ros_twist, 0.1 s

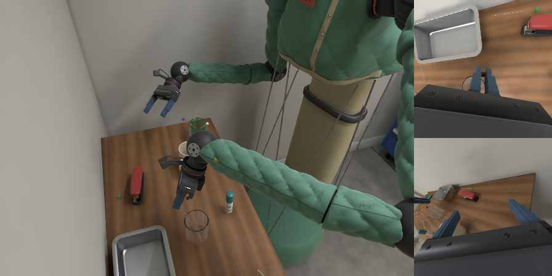R 583 -329 110, 82 37 -43, 22 -91 -35, 110. L 724 99 110, 44 0 -90, -57 -78 -28, 9. Camera 936 561 852, -41 -60 -69, -83 56 1

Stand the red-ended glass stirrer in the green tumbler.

right_twist: {linear: {x: 0.000, y: 0.001, z: 0.000}, angular: {x: 0.00, y: 0.00, z: 0.00}}
right_gripper: {position: 0.110}
left_twist: {linear: {x: 0.029, y: -0.062, z: 0.107}, angular: {x: 0.00, y: 0.00, z: 0.00}}
left_gripper: {position: 0.000}
